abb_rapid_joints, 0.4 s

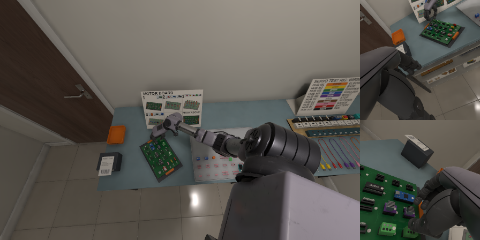R joints 4 19 81 60 -57 -56, 477 -300 73, 8 17 -98, 75 63 17, 25, tips 15 27 125, 22 67 125, 5 67 125, -11 40 66, -27 38 60. L joints 4 47 139 74 -100 -6, 347 280 370, -23 8 -97, -55 81 20, 96, tips 15 12 123, 26 -105 124, 5 -106 125, -16 -106 122, -40 -102 103. Torso joints 660. Base. Head -64 60. Camera 190 -59 936, 22 -45 -87, -90 -44 0
T_ROB_R: MoveAbsJ [4.1,19.4,80.5,59.8,-57.2,-56.0], vmax, fine, tool0;
T_ROB_R: g_MoveTo 24.9;
T_ROB_R: Set_thumb [15.2,26.8,124.8];
T_ROB_R: Set_index [22.2,66.7,125.4];
T_ROB_R: Set_middle [5.0,66.8,125.3];
T_ROB_R: Set_ring [-11.3,39.8,66.4];
T_ROB_R: Set_little [-27.1,37.7,59.6];
T_ROB_L: MoveAbsJ [3.5,46.7,139.2,74.3,-100.0,-5.7], vmax, fine, tool0;
T_ROB_L: g_MoveTo 96.0;
T_ROB_L: Set_thumb [15.1,12.0,123.1];
T_ROB_L: Set_index [25.9,-105.5,124.4];
T_ROB_L: Set_middle [5.0,-106.2,125.3];
T_ROB_L: Set_ring [-16.1,-106.3,121.7];
T_ROB_L: Set_little [-39.7,-102.0,103.2];
Set_torso [659.8];
Set_base [0.0,0.0,0.0];
Set_head [-64.0,60.1];

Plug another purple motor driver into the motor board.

T_ROB_R: MoveAbsJ [3.9,19.5,80.6,59.9,-57.1,-56.0], vmax, fine, tool0;
T_ROB_R: g_MoveTo 24.6;
T_ROB_R: Set_thumb [15.3,26.8,124.8];
T_ROB_R: Set_index [22.0,66.8,125.4];
T_ROB_R: Set_middle [5.0,66.8,125.2];
T_ROB_R: Set_ring [-11.5,39.8,65.6];
T_ROB_R: Set_little [-27.3,37.7,59.7];
T_ROB_L: MoveAbsJ [3.3,46.7,139.4,74.2,-100.0,-5.6], vmax, fine, tool0;
T_ROB_L: Set_thumb [15.0,12.0,123.1];
Set_base [-46.7,-17.4,-7.8];
